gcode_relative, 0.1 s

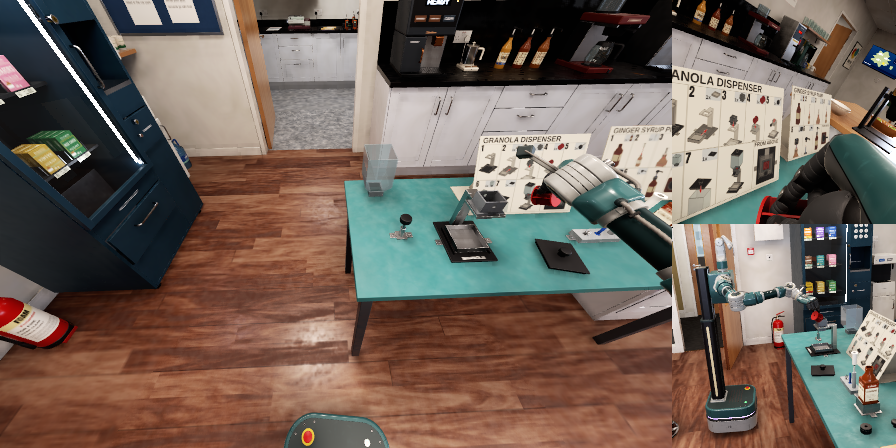R 647 -512 274, 41 -18 -89, 56 -72 41, 0, tips 15 42 124, 17 54 125, 6 45 63, -10 42 56, -22 42 51. Base. Camera 133 0 642, 69 5 -72, 7 -100 0

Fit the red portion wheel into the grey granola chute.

G91 G1 X4.1 Y7.6 Z3.9 A2.4 B-2.1 C-2.8 S0.0
